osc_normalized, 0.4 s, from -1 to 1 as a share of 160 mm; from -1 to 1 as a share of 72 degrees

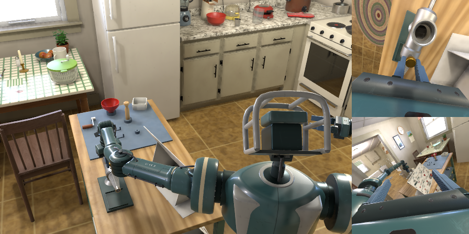R 384 -160 529, 24 97 -7, 93 -25 -28, 110. L 386 686 185, 0 -1 -100, 66 -75 0, 24. Base. Camera -773 149 1248, 83 16 -54, 19 -98 0

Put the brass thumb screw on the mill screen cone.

[0.000, 0.000, 0.000, 0.000, 0.000, 0.000, -1.00, -0.003, -0.002, -0.001, 0.004, -0.003, -0.637, 1.00, 0.000, 0.000, 0.000]
